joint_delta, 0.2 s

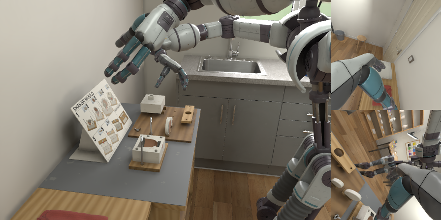R joints 101 55 -99 85 -41 98 13, 604 -270 266, -1 67 -74, -100 -1 0, 119, tips 21 -14 152, 30 130 154, 6 130 155. L joints 14 119 13 124 -106 80 -12, 600 499 607, 78 -4 -63, 19 -94 30, 119, tips 21 14 152, 30 -130 154, 6 -130 154. Torso joints 541. Base. Camera 345 1180 787, 18 -90 -41, -98 -20 1

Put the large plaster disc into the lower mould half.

R480496499489489492482494t500506501i500494501m500493500 L498501501499500499500500 B500500500
